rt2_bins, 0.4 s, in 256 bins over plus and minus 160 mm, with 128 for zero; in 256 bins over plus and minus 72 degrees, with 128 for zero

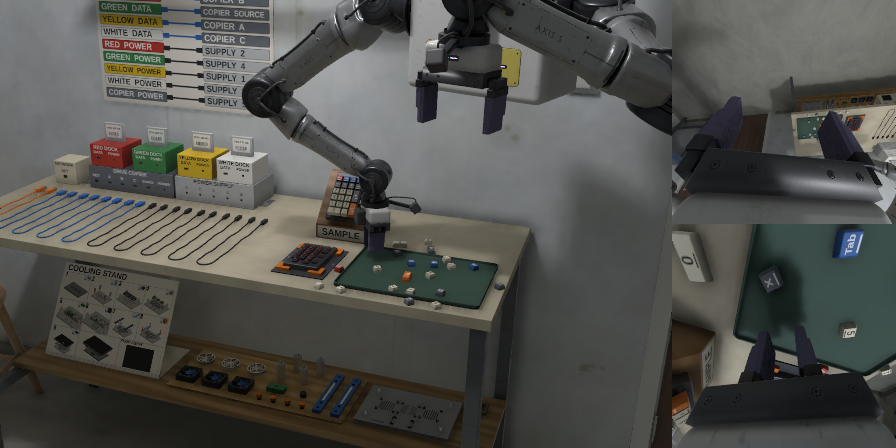R -25 -299 42, 0 0 -100, 62 79 0, 27. L 523 225 538, 0 0 -100, 0 -100 0, 94. Base. Camera 1516 783 800, -74 -58 -35, -62 79 1

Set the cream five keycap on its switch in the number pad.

0 134 133 133 128 128 107 181 128 128 128 128 128 128 0 128 128 128
